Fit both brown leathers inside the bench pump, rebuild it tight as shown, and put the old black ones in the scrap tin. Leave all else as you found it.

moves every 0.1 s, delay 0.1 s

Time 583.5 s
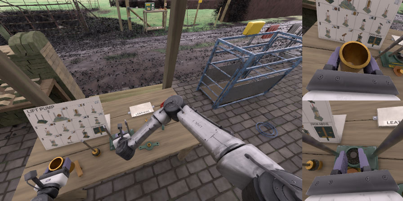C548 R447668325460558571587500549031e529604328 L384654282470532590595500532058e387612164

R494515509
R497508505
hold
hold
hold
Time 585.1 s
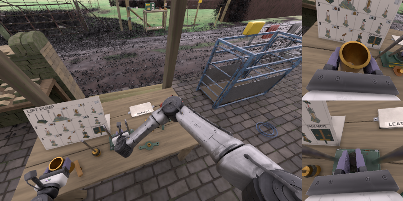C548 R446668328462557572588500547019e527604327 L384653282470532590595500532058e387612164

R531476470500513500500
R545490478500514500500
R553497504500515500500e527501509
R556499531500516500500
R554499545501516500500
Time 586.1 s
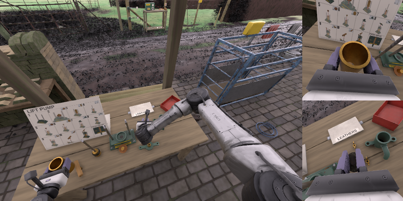C548 R493659350504557582600500495019e561597336 L384654282470532590595500532058e388612164

R544498550500515500500
R545499550500515500500
R546499549500515500500
R546498549500515500500e525493498
R546498548500515500500e520493498
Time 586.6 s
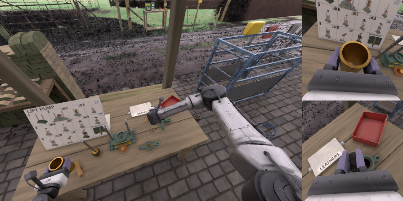C548 R518658376526558577595500468019e577593336 L384654282470532590595500532058e388612164

R546498548501515500500e516495498
R546499547501515500500e513496498
R546501546500515500500e507498499
R546504546500515500500
R543510544500514500500
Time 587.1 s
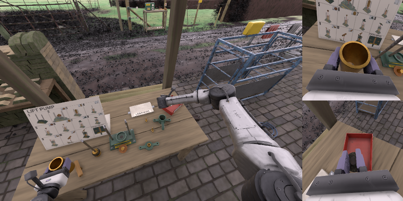C548 R542659401546558567582500443019e583591335 L384654282470532590595500532058e388612164

R539519540500513499500
R528523529500511500500
R514521515500507500500
R503514505500503500500
R499507500500501500500
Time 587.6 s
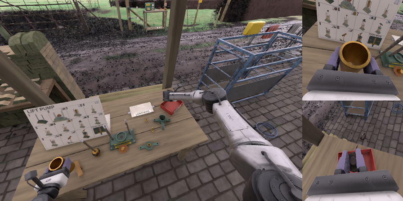C548 R555668413557558559572500430019e577598335 L384654282470532590595500532058e388612164

hold
hold
R499512501
R500524501
R500532500
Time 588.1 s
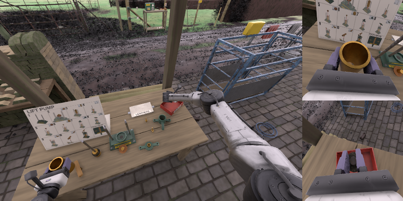C548 R556673414557558558571500430019e573602334 L384654282470532590595500532058e388612164

R500531501
R500524501
R500515501
R500507501
hold
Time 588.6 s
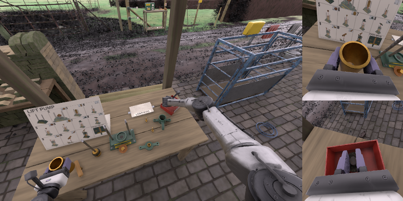C548 R556684414557558558571500430019e567609332 L384654282470532590595500532058e388612164

hold
hold
R500500500500500500512
hold
hold
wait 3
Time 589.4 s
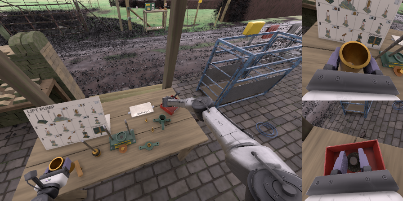C548 R556684414557558558572500430031e567610332 L384654282470532590595500532058e388612164

R499493501
R499480501e509484507
R499468501
R500461501
R493461492501497499500
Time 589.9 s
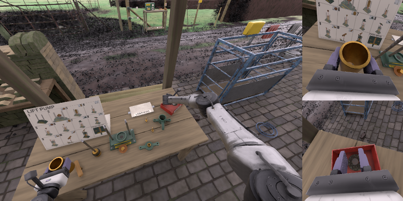C548 R556675414557558559572500430031e571604334 L384654282470532590595500532058e388612164

R480466478502492498500
R468475463502487498500
R460485454502485498500
R457492450503485498500e503493501
R455497449504485498500
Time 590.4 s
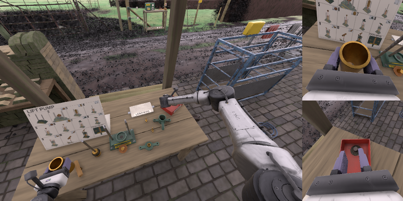C548 R543661398547554570583500445031e583593335 L384654282470532590595500532058e387612164

R455499449504484498500
R455502448503484498500
R455503448503484499500
R455503448503485499500e475509502
R455503448503485499500e470509502
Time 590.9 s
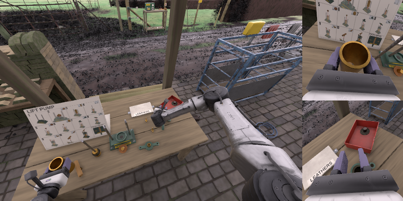C548 R520661371526548584595500470031e578595335 L384654282470532590595500532058e388612164

R455503449504485499500
R455505449504484499500
R456505448504484500500
R455505448503485500500e458515494
R455505449503485500500e455514492
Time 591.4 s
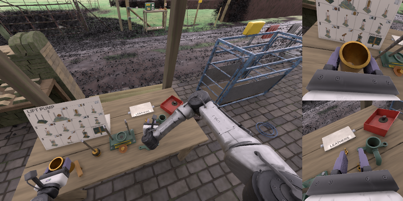C548 R495663341500541591600500500031e556603334 L384654282470532590595500532058e387612164

R454506449504485500500e452516488
R454507449504484501500e453517485
R453507450504484501500e453515482
R453509451503485501500e454515478
R452511454503485501500e455515475
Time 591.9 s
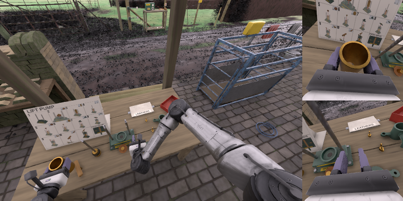C548 R473666317476535591597500525031e536610328 L384654282470532590595500532058e387612164

R453515460503485501500e459514474
R461516472503488501500
R474514487502492501500
R487509499
R496504503500498500500
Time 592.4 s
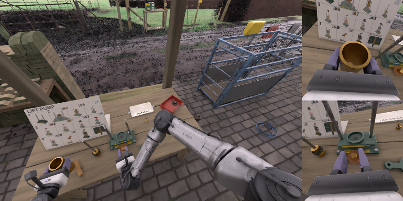C548 R454673302458530586590500544031e518616317 L384654282470532590595500532058e388612164

hold
hold
hold
R494511510499500500500
R490521519
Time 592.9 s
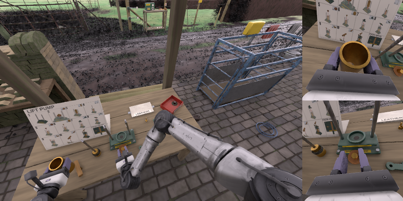C548 R453674303457530585589500545031e518617317 L384654282470532590595500532058e388612164

R489523520
R491518515
R495510508
hold
hold
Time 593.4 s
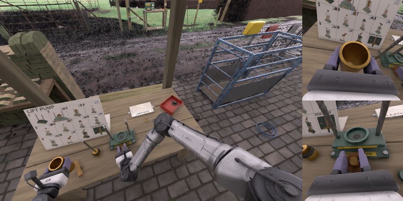C548 R449683311457531585589500545031e518620315 L384654282470532590595500532058e388612164

hold
R499499501499500500484
hold
R499500501500500500500
R500500500
hold
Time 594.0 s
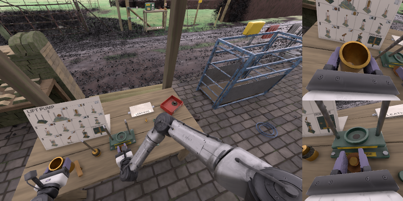C548 R449683311457532585589500545030e518620315 L384654282470532590595500532058e388612164

hold
hold
hold
R500496498498500499494
R502490494495500497500
R503485492492500496500
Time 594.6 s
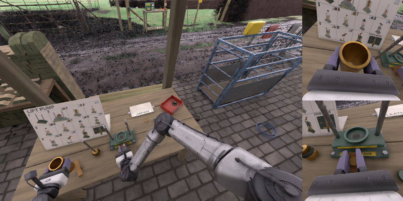C548 R450682310458534584589500545019e519618316 L384654282470532590595500532058e388612164

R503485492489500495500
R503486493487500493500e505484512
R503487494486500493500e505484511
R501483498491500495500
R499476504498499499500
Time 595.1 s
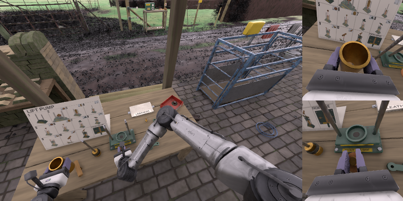C548 R452675306462553576589500545019e521612321 L384654282470532590595500532058e387612164

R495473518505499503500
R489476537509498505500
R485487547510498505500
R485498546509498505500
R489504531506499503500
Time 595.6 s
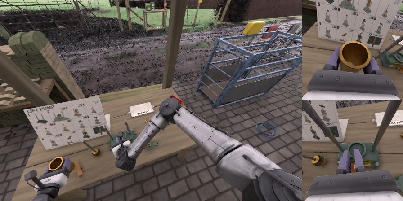C548 R447665321458544579588500547014e525604326 L384654282470532590595500532058e388612164

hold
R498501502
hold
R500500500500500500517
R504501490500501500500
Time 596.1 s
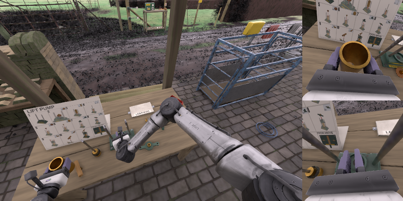C548 R446666326456541580588500548014e525604326 L384654282470532590595500532058e388612164

R510502477501502501500
R516504462502503501500
R521507453502504501500
R521512454502504501500
R518516462502504501500
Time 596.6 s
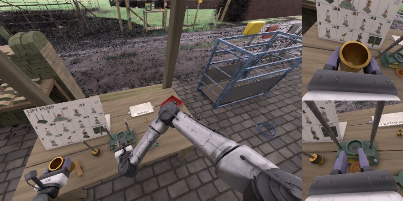C548 R453668310460538583590500544031e523610323 L384654282470532590595500532058e388612164

R510516478502503501500e492517486
R502513494
R498508503
hold
hold
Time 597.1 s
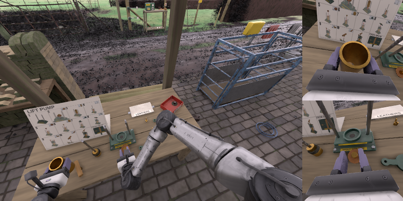C548 R457675302462536585591500541031e520618317 L384654282470532590595500532058e388612164

hold
R495511510
R491521520
R490523521
R492517516
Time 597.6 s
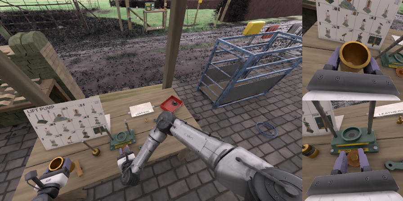C548 R454680308462536585591500541031e521619317 L384654282470532590595500532058e388612164

R495510508
R498503503
hold
hold
R500500501500500500484
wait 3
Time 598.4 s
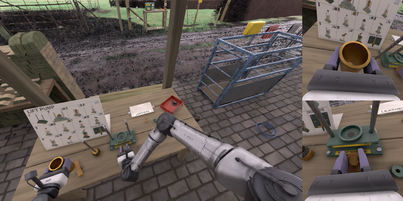C548 R453684311462536585591500541031e521621316 L384654282470532590595500532058e388612164

R499499500
hold
hold
hold
R500496498499500500494
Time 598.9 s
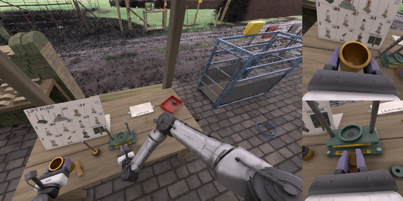C548 R453684310462536585591500541020e521621316 L384654282470532590595500532058e388612164

R502491495497500499500
R503486492494500497500
R503485492491500496500
R503485493488501495500
R503486494487501495500
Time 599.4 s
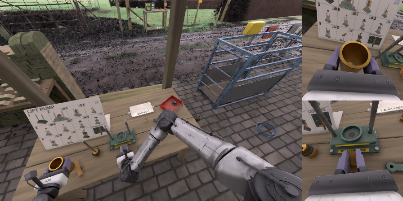C548 R454679307463545582591500541019e522618319 L384654282470532590595500532058e388612164

R501482497491499496500
R498475503499498499500e501481510
R491471518504497502500
R483476537507496503500
R479486547508496504500
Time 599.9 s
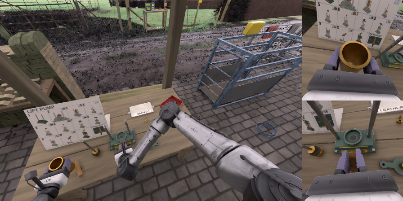C548 R454668308464554576590500543019e525609324 L384654282470532590595500532058e388612164

R479498546507496504500
R484507535506497503500
R491512520504497502500
R496513508
R498510502501499501500
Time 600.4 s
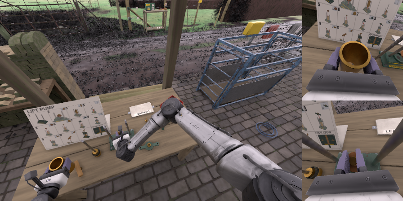C548 R445667328457543579588500548019e526606326 L384654282470532590595500532058e388612164

R498506501
hold
hold
hold
R500501501498500499500
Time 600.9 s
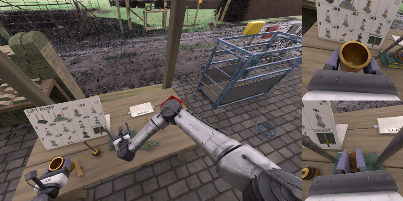C548 R445670328455542579587500549019e526608325 L384654282470532590595500532058e388612164

R500503501495500497500
R499507501
R499510501
R500511500
R500509500
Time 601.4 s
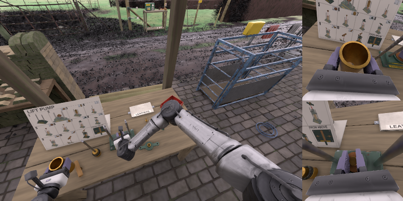C548 R445674329457547577587500549019e526608325 L384654282470532590595500532058e388612164

hold
hold
hold
R500500500
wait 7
R499500500500500500512
hold
hold
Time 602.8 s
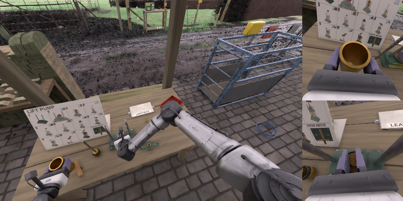C548 R445675329457547577587500549019e526609325 L384654282470532590595500532058e388612164

hold
hold
hold
R500499501
R503490494 L509499504500501500500
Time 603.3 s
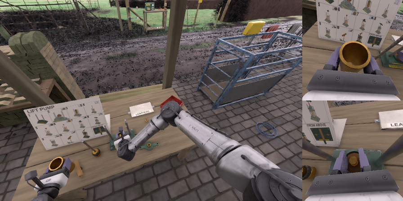C548 R445675329457547577587500549031e526609325 L384654282470532590595500532058e388612164

R509475484 L523499509500503500500
R520466480 L540499516500506500500
R532467482501500500500 L551500521500507500500
R543478490502500501500 L558500524501508500500
R552492499e537493514 L559500523501509500500e508511530
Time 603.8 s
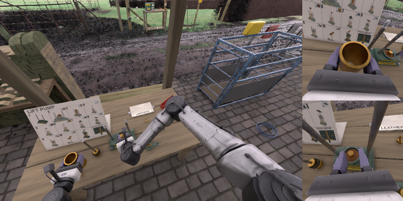C548 R457662320456545577587500549031e535604330 L405654290479532592598500522058e390616173

R557504507502501501500e543496512 L558500523500509500500e508509533
R556510512e546498510 L557499525500508500500e510509536
R549512519502500501500e545498507 L556499528500508500500e513510539
R539511526e541495505 L554499531500509500500e516509541
R524508525501500501500e528494503 L547499537500509500500e517504545
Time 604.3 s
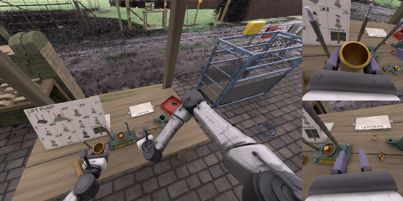C548 R484666328455543579587500549031e557601335 L435655303493532595600500507058e396621192

R508503520 L537499543500508500500e516492551
R498500512 L523498545501506500500e514482552
L508497544e512478547
L500498536e511481536
L498498525e509486525
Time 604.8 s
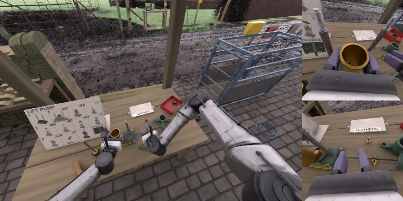C548 R486666333455542579587500549031e561600335 L446655324502531595600500498058e403616212

L499498516e506491515
L498499510e503494509
L498499505e502497506
Le501499502
hold
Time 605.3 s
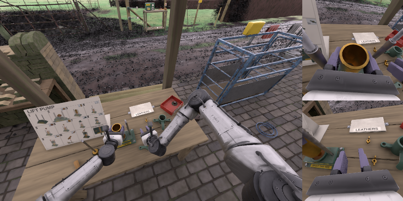C548 R486667333455542579587500549031e561600335 L446655330501531595600500498058e406612220

hold
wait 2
L501500500
L502503500
L502507500
L501509500
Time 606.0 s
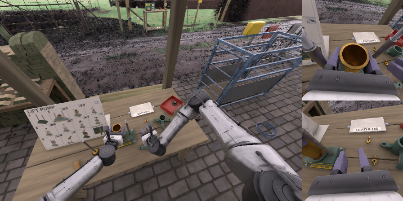C548 R486667333455542579587500549031e561600335 L447656330501531595600500498058e406613220

L500509500
L499508500
hold
hold
L500499501
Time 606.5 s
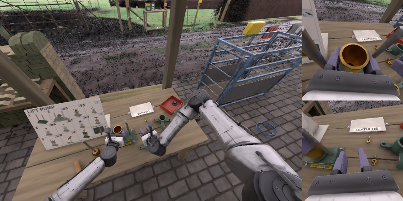C548 R486667333455542579587500549031e560600335 L447661330502531595600500498058e408617220

hold
R500500501501500500509 L500500501500500500510
hold
hold
hold
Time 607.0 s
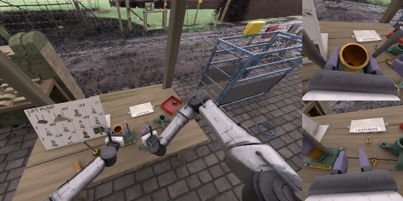C548 R486667333455541579587500549032e560600335 L447661330501531595600500498058e408617220

hold
hold
R501500499499501499500 L500501497
R504502497494508497500 L500500486
R507503495488517495500 L500500474
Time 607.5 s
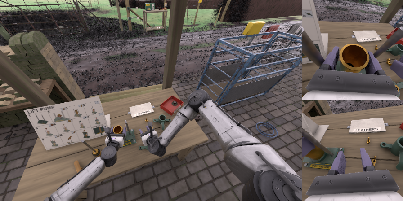C548 R486667333457543580588500548040e560600335 L447661329501531595600500499068e407617218

R509505491482525494500 L499501464
R511505489479529494500 L497501460
R512505488477531496500 L489501461e480498468
R512505488476532499500 L480502465
R511506487476532501500 L472502473
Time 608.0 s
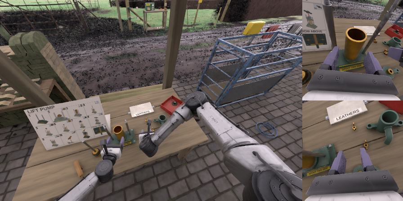C548 R491669329494569572600501508040e557603334 L445661313501531595600500499068e400618206

R511506486477531503500e507506498 L472503481
R510506486478531507500 L479502489
R509506487478531509500 L487501495
R508506487479531511500 L494501498
R506506487481531514500
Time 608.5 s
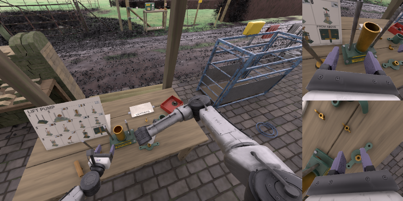C548 R496672322517593533588501452040e562608333 L433662303502531595600500498068e394617194

R504507488483531516500
R503508489485531518500
R501509492487530519500
R500509494490527518500
R499507497493520514500
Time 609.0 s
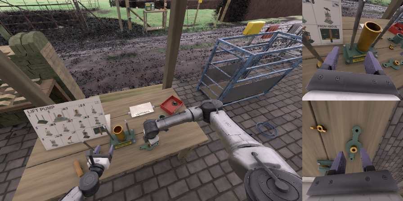C548 R498676316496600499548501412040e578612329 L433662303502531595600500498068e394617194

R499504498496512509500
R499502500499505504500
hold
R499500500500500500500
R500500500
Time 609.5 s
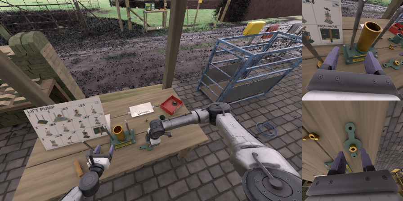C548 R497678315481598494529500404040e585614327 L433662303501531595600500498068e394617194

hold
hold
hold
R501500500
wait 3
R499514499500503500500e497504499
R498526499500505500500
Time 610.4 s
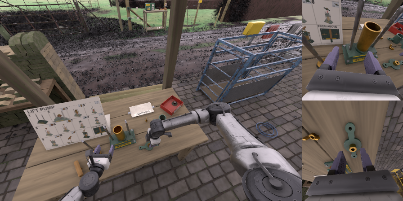C548 R498678315481598494529500404040e585614327 L433662303501531595600500498068e394617194

R498528498500505500500
R499521499500504500500
R500511500
hold
R500500500
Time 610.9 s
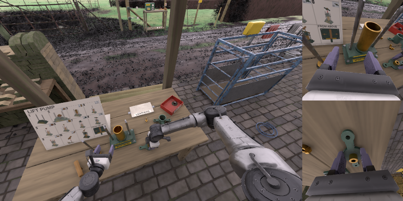C548 R497689315481598495522500403040e583618325 L433662303501531595600500498068e394617194

hold
hold
hold
R500500500500500500460
hold
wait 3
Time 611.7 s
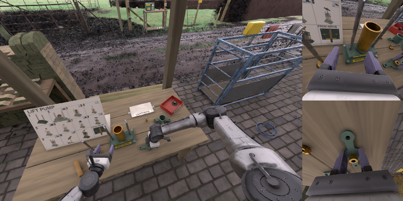C548 R497689315481598496522500403028e583618325 L433662303501531595600500498068e394617194

hold
R500494500
R500484500
R499471506500498501500
R497460516500495501500
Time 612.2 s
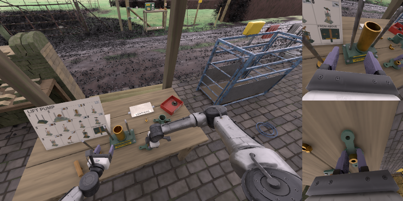C548 R497686314481598495522500403024e584617326 L433662303501531595600500498068e394617194

R495461533500492500500
R492472551500490500500
R485484561500490500500
R475491561500490500500
R461494550500490500500
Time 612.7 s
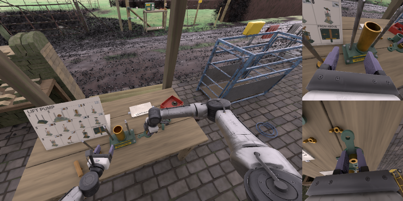C548 R494671333482598493536500407024e582609330 L433662303501531595600500499068e394617194

R446495536501490501500e441501506
R438500522501489501500e433502501
R437509513501489500500e430506494
R450517506501491500500e441509489
R470522502501494500500e462510489
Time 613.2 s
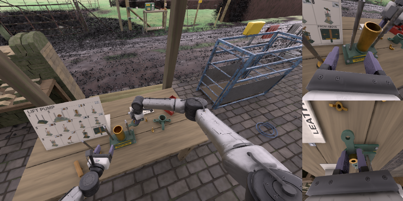C548 R465672352484598489554499416024e546611330 L433662303501531595600500499068e394617194

R488520501501497500500e481508492
R497515501500498500500e492506495
R499507500
hold
hold
